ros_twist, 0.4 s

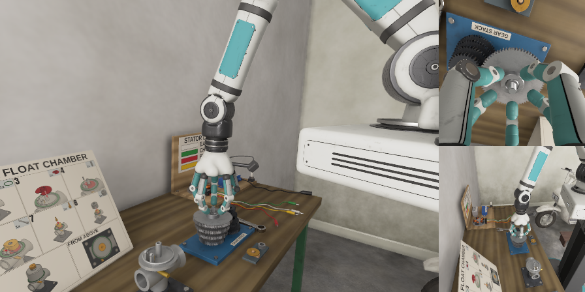R 421 189 118, 0 0 -100, 32 95 0, 45, tips 0 -30 146, 29 -9 146, 18 25 146, -18 25 146, -29 -9 146. Base. Camera -99 594 400, 77 -61 -18, -62 -79 4

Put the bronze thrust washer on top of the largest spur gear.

twist: {linear: {x: -0.144, y: -0.076, z: 0.048}, angular: {x: 0.00, y: 0.00, z: 0.01}}
gripper: {position: 0.044}
thumb: {thumb_x: 0.000, thumb_y: 0.000, thumb_z: 0.000}
index: {index_x: 0.000, index_y: 0.000, index_z: 0.000}
middle: {middle_x: 0.000, middle_y: 0.000, middle_z: 0.000}
ring: {ring_x: 0.000, ring_y: 0.000, ring_z: 0.000}
little: {little_x: 0.000, little_y: 0.000, little_z: 0.000}
cmd_vel: {linear: {x: 0.000, y: 0.000}, angular: {z: 0.000}}
